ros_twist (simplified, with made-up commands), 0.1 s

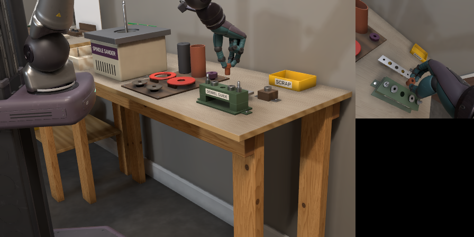R 554 94 125, 0 0 -100, 80 60 0, 13, tips 15 34 123, 24 63 126, 6 60 124, -10 43 56, -22 42 51. Base. Camera 411 -1158 421, -1 94 -34, 100 -1 -6

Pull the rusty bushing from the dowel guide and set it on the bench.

twist: {linear: {x: 0.142, y: 0.181, z: 0.002}, angular: {x: 0.00, y: 0.00, z: 0.00}}
gripper: {position: 0.000}
thumb: {thumb_x: 0.000, thumb_y: 0.000, thumb_z: 0.000}
index: {index_x: 0.000, index_y: 0.000, index_z: 0.000}
middle: {middle_x: 0.000, middle_y: 0.000, middle_z: 0.000}
ring: {ring_x: 0.000, ring_y: 0.000, ring_z: 0.000}
little: {little_x: 0.000, little_y: 0.000, little_z: 0.000}
cmd_vel: {linear: {x: 0.000, y: 0.000}, angular: {z: 0.00}}
